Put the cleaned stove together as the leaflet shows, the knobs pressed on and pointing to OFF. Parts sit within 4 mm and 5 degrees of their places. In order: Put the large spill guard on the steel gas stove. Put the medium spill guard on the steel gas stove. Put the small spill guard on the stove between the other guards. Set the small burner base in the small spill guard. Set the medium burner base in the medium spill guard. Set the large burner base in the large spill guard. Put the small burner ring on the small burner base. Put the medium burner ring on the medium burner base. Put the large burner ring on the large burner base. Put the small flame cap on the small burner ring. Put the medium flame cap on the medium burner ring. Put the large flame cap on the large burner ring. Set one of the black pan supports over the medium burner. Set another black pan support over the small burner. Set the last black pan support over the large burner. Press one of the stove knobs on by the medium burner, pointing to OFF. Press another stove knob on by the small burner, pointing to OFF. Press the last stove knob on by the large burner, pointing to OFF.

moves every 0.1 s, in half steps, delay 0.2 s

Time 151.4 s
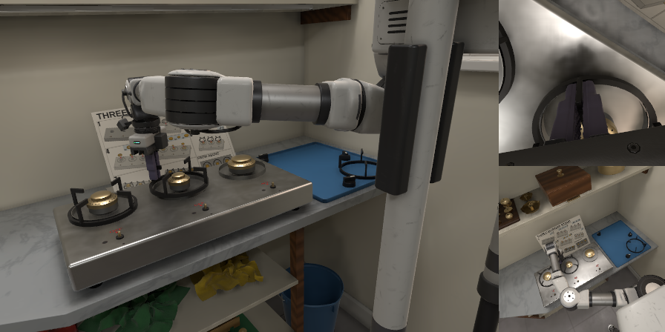C521 R432587464501600501524499597005e477522386

R500510500500500500515
hold
R502502500
hold
hold
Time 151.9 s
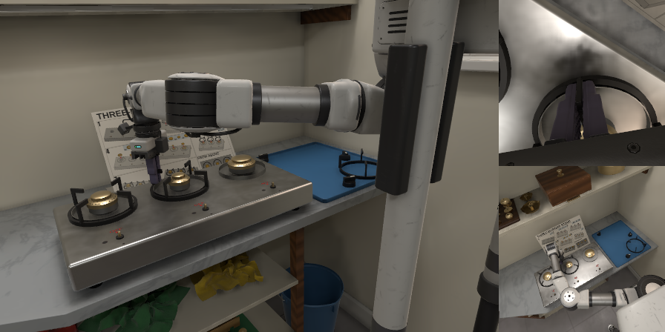C521 R432590464501600501524499597009e477523386

hold
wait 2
R500476500
R502450501
R512422506
R529414512500500500506
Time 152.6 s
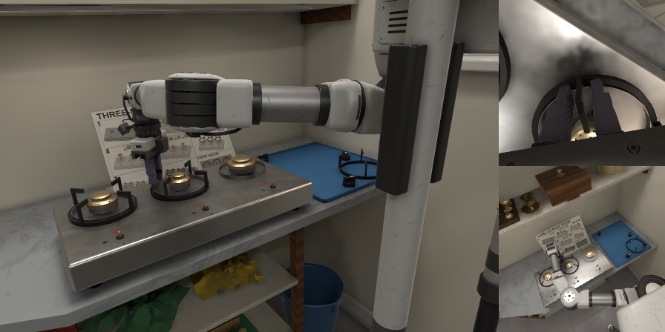C521 R432587464501600501524499597020e477521386

R559430525
R587460537
R605490544e502488501
R609504546e500496508
R609512546e498500517
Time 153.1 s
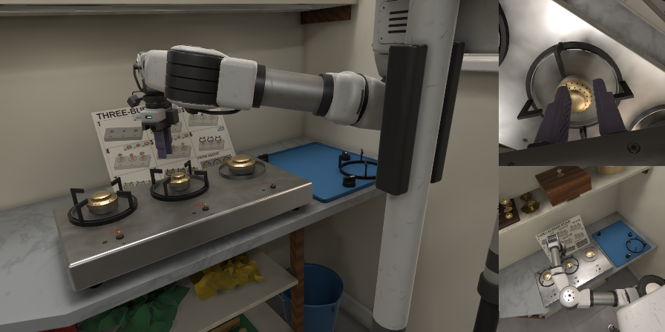C521 R446572470501600500524499597026e479513386

R609512546e498498525
R607512547
R609512546
R609512546500498500500
R609512546
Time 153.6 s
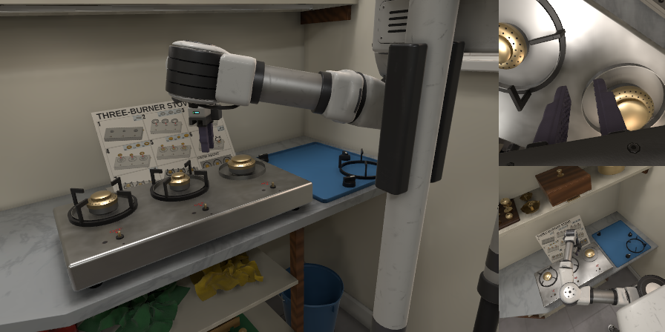C521 R473574481501600500524500597026e478512392

R607512547
R607512547
R607512547
R607512547
R607512545
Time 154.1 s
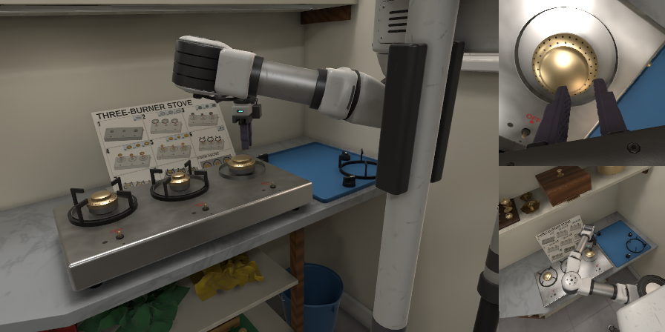C521 R500577492501600500523500597026e479510407

R607512547e517506580
R609512546
R609514546
R607512547
R607512547
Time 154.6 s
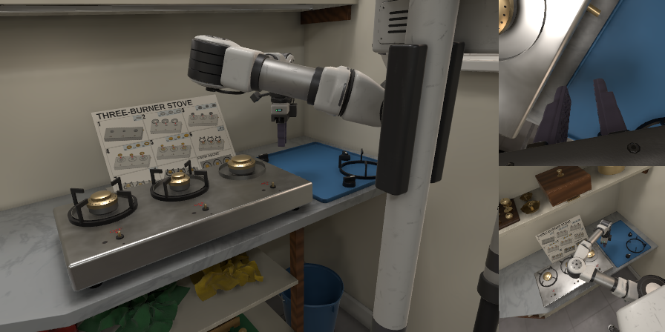C521 R527580503501600499523500597026e484511428

R609512546
R609512546
R607514547502498500500
R605518545
R598532541
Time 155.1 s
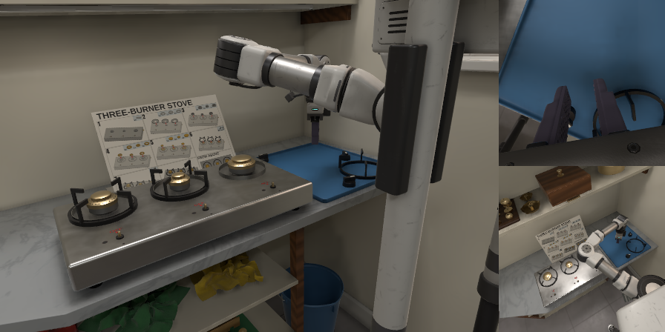C521 R554583515500600499523501597026e497512450

R584548536e554536565
R553554525
R525548511
R505528503
hold
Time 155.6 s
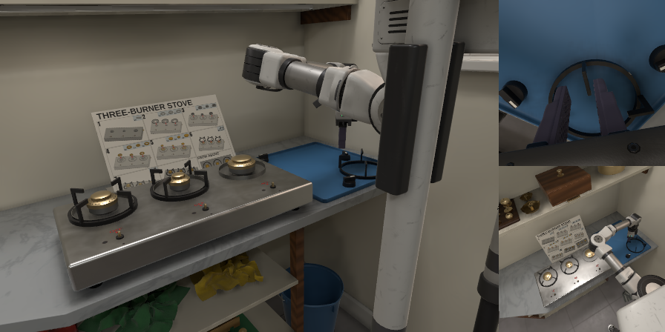C521 R574593523500600499522501598026e508519464

hold
hold
R500516498500500498500
R500532498
R500546498
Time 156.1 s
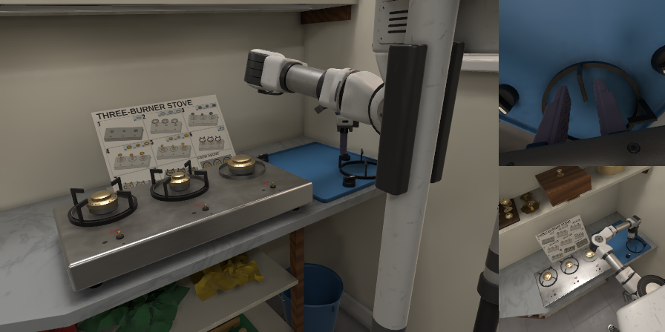C521 R574596523501600500522500598026e508520464

R500546500
R500544500
R500536500
R498522500
hold
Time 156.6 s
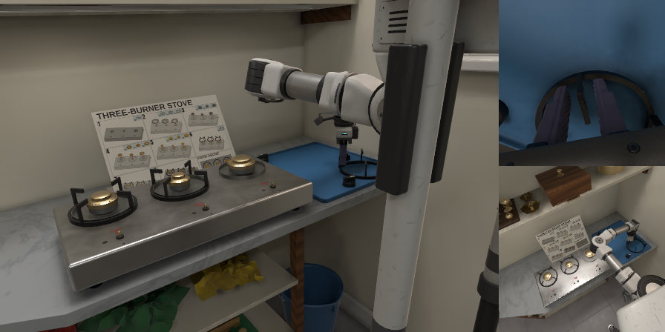C521 R574607523501600499522501598026e508525465

hold
R502500500500500500474
hold
hold
hold
hold
